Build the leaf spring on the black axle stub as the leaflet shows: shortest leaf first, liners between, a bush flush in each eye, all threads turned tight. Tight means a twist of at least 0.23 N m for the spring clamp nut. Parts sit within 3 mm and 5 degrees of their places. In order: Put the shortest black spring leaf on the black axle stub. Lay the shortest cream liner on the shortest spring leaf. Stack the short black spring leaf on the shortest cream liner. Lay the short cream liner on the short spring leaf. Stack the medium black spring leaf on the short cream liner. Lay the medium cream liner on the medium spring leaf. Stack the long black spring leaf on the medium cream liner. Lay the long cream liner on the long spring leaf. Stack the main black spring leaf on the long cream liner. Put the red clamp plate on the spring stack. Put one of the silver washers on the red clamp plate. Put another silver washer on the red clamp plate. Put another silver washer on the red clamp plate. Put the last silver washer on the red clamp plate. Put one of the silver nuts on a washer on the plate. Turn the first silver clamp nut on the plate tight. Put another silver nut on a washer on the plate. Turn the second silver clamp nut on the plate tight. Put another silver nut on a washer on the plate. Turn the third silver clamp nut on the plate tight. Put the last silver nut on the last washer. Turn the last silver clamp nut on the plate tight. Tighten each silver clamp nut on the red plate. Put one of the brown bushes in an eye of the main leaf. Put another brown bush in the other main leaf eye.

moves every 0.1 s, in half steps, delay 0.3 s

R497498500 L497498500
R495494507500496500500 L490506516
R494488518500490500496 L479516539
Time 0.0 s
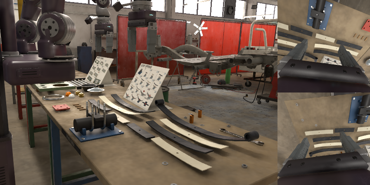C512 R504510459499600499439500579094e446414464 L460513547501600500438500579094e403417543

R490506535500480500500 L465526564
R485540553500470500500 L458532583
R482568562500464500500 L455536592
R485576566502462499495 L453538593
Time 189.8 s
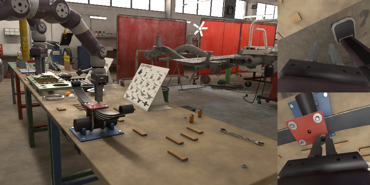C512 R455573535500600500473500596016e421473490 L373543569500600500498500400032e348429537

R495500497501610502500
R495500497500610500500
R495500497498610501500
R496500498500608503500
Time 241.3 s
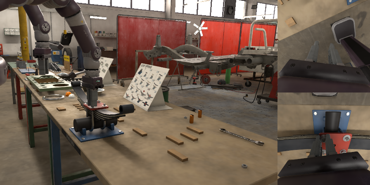C512 R451573512499600499449500586016e426461477 L381543560500600500498500400032e357430527

R503498497500612497500
R502498496502610499500
R502498496500610500500
R502498496499610498500
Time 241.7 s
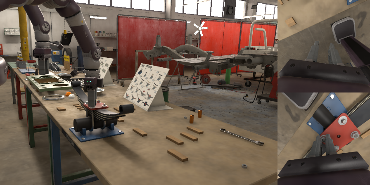C512 R451573512499600499527501596016e426461477 L381543560500600500498500400032e357430527

R502498496499610498500
R502498496499612498500
R502498496499612498500
R502498496499588498500
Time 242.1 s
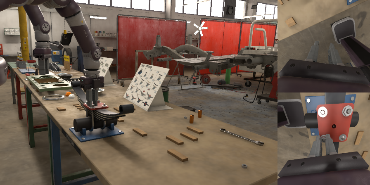C512 R451573512499600499583501556016e426461477 L381543560500600500498500400032e357430527

R500498494500546500500
hold
hold
R500498494499498498510
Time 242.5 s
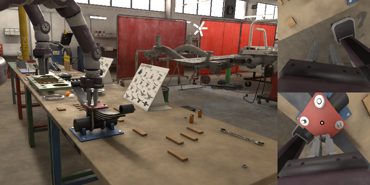C512 R452573512499600499600501492016e426461477 L381543560500600500498500400032e357430527

R500498494499498498508
hold
hold
R499498498500492500500
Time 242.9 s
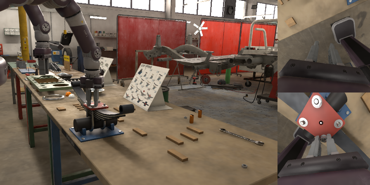C512 R452573511500600499599500490024e426461477 L381543560500600500498500400032e357430527

R499498498501456502500
R499498498501414502500
R499498498502392499500
R499498498502388499500
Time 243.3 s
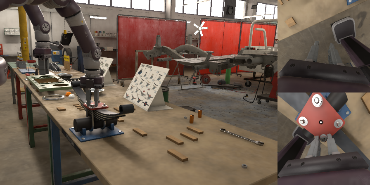C512 R452573511500600499600500495024e426461477 L381543559500600500498500400032e357430527

R500498497500388500500
R500500497500388500500
R500500497500388500500
R497498497500388500500
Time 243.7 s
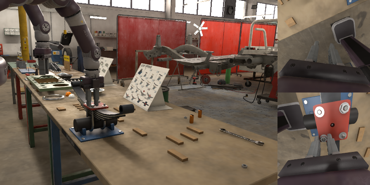C512 R452573512500600499576500565024e426461477 L381543559500600500498500400032e357430527

R497498497500390500500
R499498498500390500500
R500498497500388500500
R500498497500388500500
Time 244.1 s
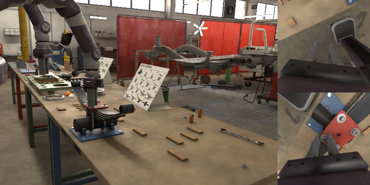C512 R452573512500600499506501600024e426461477 L381543560500600500498500400032e357430527

R500498497500390500500
R499498498500388500500
R497498497500388500500
R497498497500388500500
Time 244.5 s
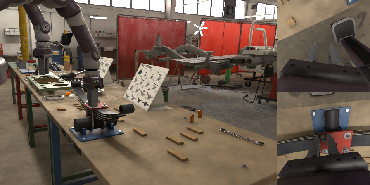C512 R452573512500600499432501574024e426461476 L381543560500600500498500400032e357430527

R500498497500388500500
R500498497500388500500
R500498497500388500500
R499498498500388500500
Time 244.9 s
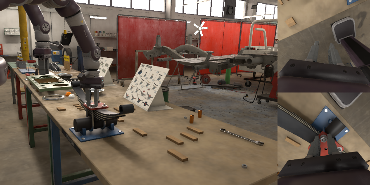C512 R452573512500600499400500492024e426461476 L381543560500600500498500400032e357430527

R499498498500388500500
R499498498500388500500
R500500497500388500500
R500500497501388502500
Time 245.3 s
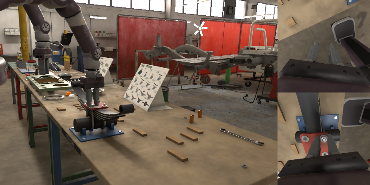C512 R452573512500600499429499429024e426461476 L381543560500600500498500400032e357430527

R499498496503390500500
R497498497503396500500
R499498498500434500500
R499498498500474500500
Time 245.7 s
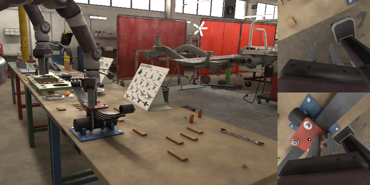C512 R452573512499600499502499400024e426461477 L381543560500600500498500400032e357430527

hold
R500498497500500500476
hold
hold
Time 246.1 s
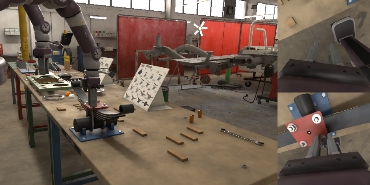C512 R452573512499600499541499409024e426461477 L381543560500600500498500400032e357430527

hold
R500498497502508499500
R500498497502546499500
R500498497500586500500
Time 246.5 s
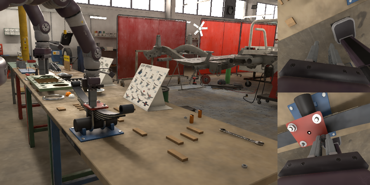C512 R452573512499600499541499409016e426461476 L381543560500600500498500400032e357430527

R500498497500608500500
R500498497500610500500
R500498497500612500500
R500498497500612500500
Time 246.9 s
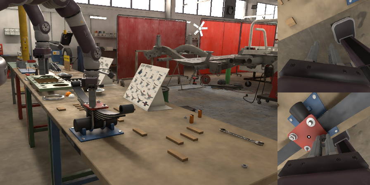C512 R452573512500600499492499400016e426461476 L381543560500600500498500400032e357430527

R500498497498612501500
R500498497498612501500
R500498497500612500500
R500498497500610500500
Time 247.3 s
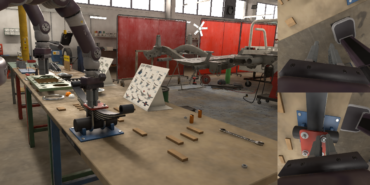C512 R452573512500600500429500430016e426461476 L381543560500600500498500400032e357430527

R500498497500612500500
R500498497500614500500
R500498497500612500500
R500498497498612501500
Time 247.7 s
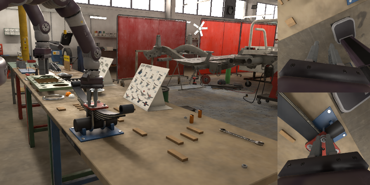C512 R451573512500600500401500513016e426461476 L381543560500600500498500400032e357430527

R500498497498612501500
R500498497500612500500
R500498497499610498500
R500498497499610498500
